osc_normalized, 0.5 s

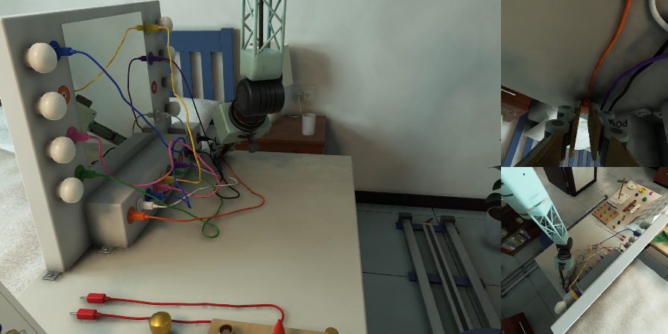R 880 -237 29, 45 -62 -64, 81 59 0, 13. Camera 585 869 479, 17 -90 -41, -98 -17 -2

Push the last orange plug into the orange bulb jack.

[-0.088, -0.015, 0.012, -0.001, 0.001, 0.014, 1.00]
